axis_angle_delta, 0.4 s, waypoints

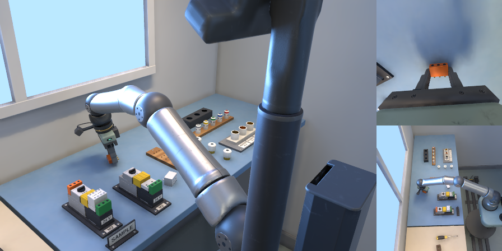R 707 -172 26, -7 -17 -98, 92 -40 0, 43. Base. Camera -223 510 698, 57 -70 -43, -76 -64 2

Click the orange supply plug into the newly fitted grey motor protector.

position: -4.0 1.3 0.8; rotation: -0.01 -0.03 1.00 3.4; gripper: 3.3
